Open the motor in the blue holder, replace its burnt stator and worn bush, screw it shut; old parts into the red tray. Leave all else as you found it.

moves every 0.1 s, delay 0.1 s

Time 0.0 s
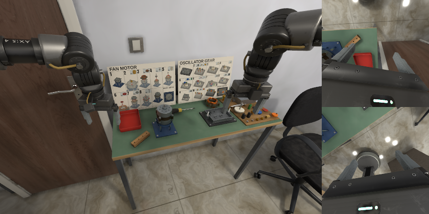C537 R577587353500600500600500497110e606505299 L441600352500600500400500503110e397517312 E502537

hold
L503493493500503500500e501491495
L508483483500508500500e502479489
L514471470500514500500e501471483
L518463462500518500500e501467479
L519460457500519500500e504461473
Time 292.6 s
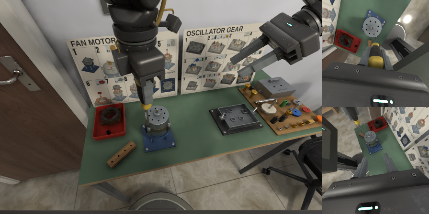C550 R547552325429571500500500600046e642524283 L490561307500600500566499425029e428476291 E500550

L500500500500431501500
L500500500500431501500
L500500500500431500500e500506507
L500500500501431500500
L500500500500431500500
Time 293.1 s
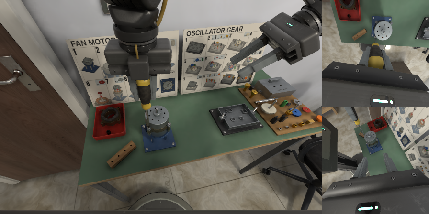C550 R547552325429571500500500600046e642525283 L490561308500600500596500527029e427479294 E500550

L500500500500431500500e500506507
L500499500500431500500
L500500500500430500500
L500500499500431500500e499506507
L499501500500431500500
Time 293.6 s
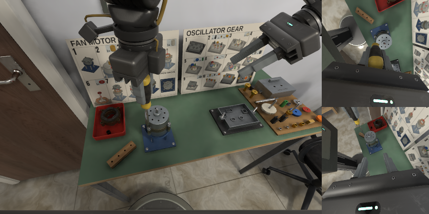C550 R547552325429571500500500600046e642524283 L490561307500600500517500598029e427482298 E500550

L499503500500430500500
L500507500500434500500e500509510
L500506500500456500500e500505506
L500505500500480500500
L499504500
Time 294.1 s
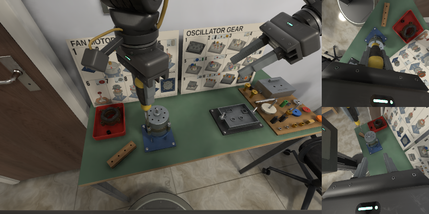C550 R547552325429571500500500600046e642524283 L490562308500600500430500572029e427484300 E500550

hold
hold
L499504500499526500500
L499504500500551500500
L499504500500567500500e499495495
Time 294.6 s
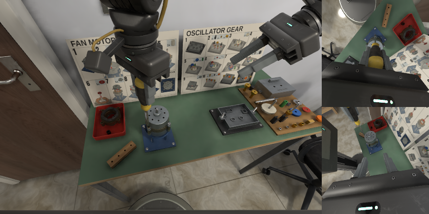C550 R547552325429571500500500600046e642525283 L490562308500600500443500582029e427484300 E500550

L499504500500569500500e501494494
L499504500500570501500e501494494
L500504500500571501500e502496495
L500504501500571501500e502496495
L500504501500571500500e502495494
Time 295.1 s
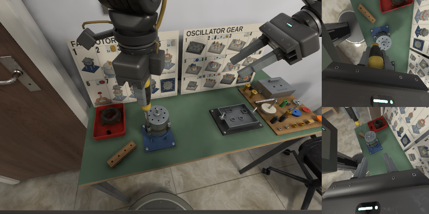C550 R547552325429571500500500600046e642525283 L490562308500600500547500588029e427481297 E500550

L499504500500571500500e501495494
L500504500500571500500e502495494
L500504500500571500500e502495495
L500504501500571500500e502495495
L500504500500571500500e502495494
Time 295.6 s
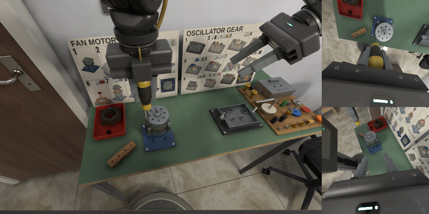C550 R547552325429571500500500600046e642525283 L490562308500600500600500495029e428478294 E500550

L500504500500570500500e501496494
L500504500500570500500e502496494
L500504500500571500500e501496494
L500504500499571499500e501495494
L500504500499571499500
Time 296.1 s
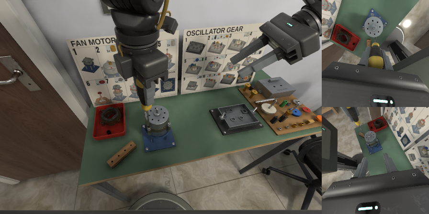C550 R547552325429571500500500600046e642524283 L490562307499600500538500408029e429475290 E500550

L500504500499571499500
L500503499500571500500
L500501499500571500500e501495491
L499499500499562500500
L499497500499520500500
